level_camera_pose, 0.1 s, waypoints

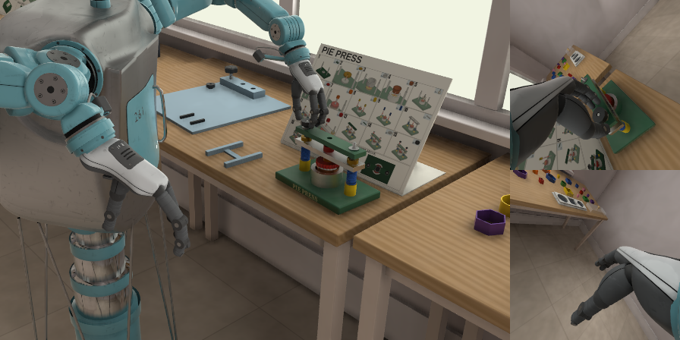R -146 452 718, 0 100 0, 92 0 -40, 96, tips 15 -12 123, 21 106 124, 4 106 125. L 133 551 1400, 1 100 -1, -59 2 81, 43, tips 15 -18 124, 24 -76 125, 7 -76 125. Base. Camera 710, 1 44 90, 100 -1 0
R464613429500600500592500460096t500500500i500500500m500500500 L533638600501600499441502581043t500500500i500500500m500500500 B500500500

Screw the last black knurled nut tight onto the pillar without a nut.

R463613429500600500592500461096 L533631601502600498432502573043t500501500i500499500m499499500
